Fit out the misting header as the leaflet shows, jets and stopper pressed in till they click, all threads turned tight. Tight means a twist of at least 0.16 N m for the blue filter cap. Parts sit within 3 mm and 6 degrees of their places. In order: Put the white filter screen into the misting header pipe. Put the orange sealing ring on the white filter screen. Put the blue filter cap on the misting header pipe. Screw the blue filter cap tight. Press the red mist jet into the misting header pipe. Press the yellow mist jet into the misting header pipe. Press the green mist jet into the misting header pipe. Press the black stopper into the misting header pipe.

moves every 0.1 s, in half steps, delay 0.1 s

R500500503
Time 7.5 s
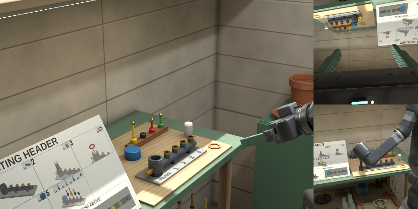C521 R557619514438550561431503427110e636542543

R500504513496506501500
R498510530490514500495
R494518555482522499500
R493524576474532499495
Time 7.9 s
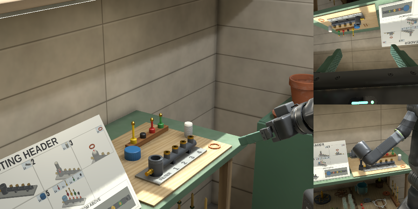C521 R557621518443553562426499432105e636542544

R492530592470540500500
R490534599468544502496
R490534601468546504500
R490534601468548504496
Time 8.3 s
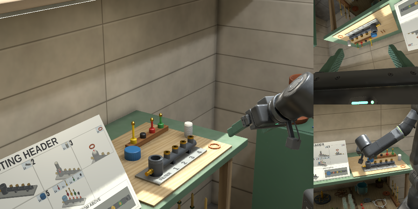C521 R555627538461567563410486459098e638542550

R488534600468548507500
R488534600470548510497
R488534600471548512500
R485534599473548514496
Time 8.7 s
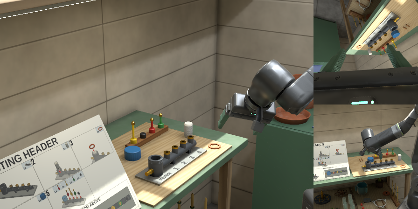C521 R552635559479580556403476498091e639542552

R485532599474550515500
R485532599475550517496
R484532598476550518500
R483532599478550517496
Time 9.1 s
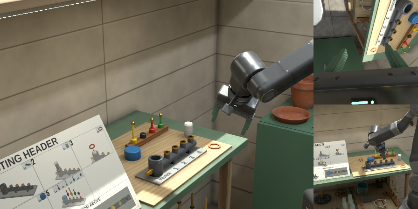C521 R549643581488589545413469539083e634542552

R483530599479550519500
R483532599480550520497
R483532599480550520500
R481532600481550522496
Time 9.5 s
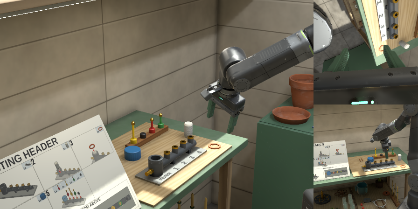C521 R545650602490594533439468572076e624543556

R480530601484550522500
R481530600484550522496
R480530599485550524500
R480530601485552524496
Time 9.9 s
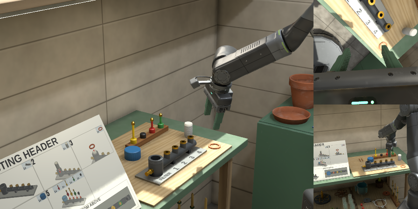C521 R541656624486596525476472593068e612546565

R480530601488552524500
R480530601488552524497
R480528601489552526500
R480528601492552526496
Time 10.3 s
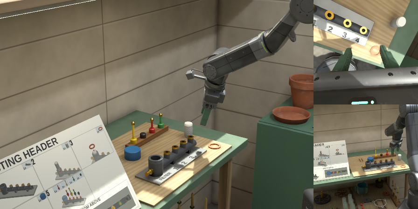C521 R536663646478595522518482597061e602552578

R481528600492550526500
R481528600494550525500
R482530595495546524500
R481534580496538521500
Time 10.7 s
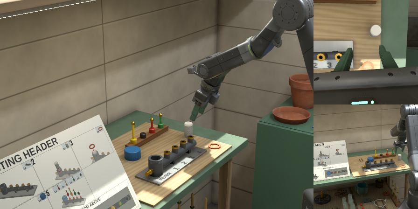C521 R532670669470591527555494583057e595559592

R483532556498526514500
R486530531499512506497
R491520512
hold
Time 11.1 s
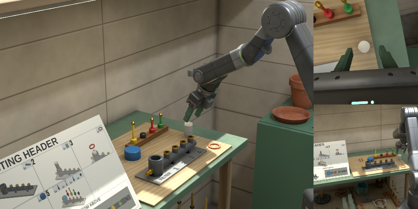C521 R528677679467590530568501573057e590567601

hold
hold
R500500497
hold
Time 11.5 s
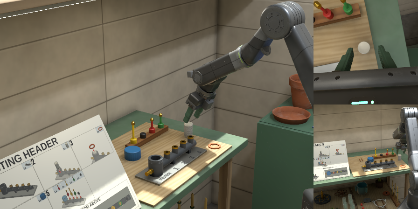C521 R528677680467589530568500573054e589568602

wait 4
R503496498
hold
R503496498
hold
